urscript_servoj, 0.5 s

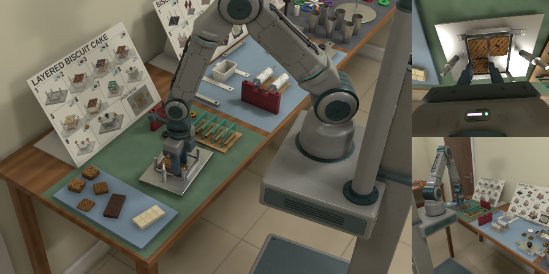R joints -26 37 -3 124 7 19 17, 437 159 842, 0 0 -100, -2 -100 0, 39. Torso joints 555. Base. Camera -145 1244 1982, 32 -70 -64, -91 -42 1
servoj([-0.4493, 0.6535, -0.0609, 2.1598, 0.1221, 0.3316, 0.3014])
rq_move(164)
set_torso([0.555])
set_base([0.000, 0.000, 0.0000])

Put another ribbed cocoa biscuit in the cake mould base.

servoj([-0.4497, 0.6527, -0.0611, 2.1588, 0.1221, 0.3331, 0.3018])
rq_move(129)
set_base([0.000, 0.000, -0.0005])
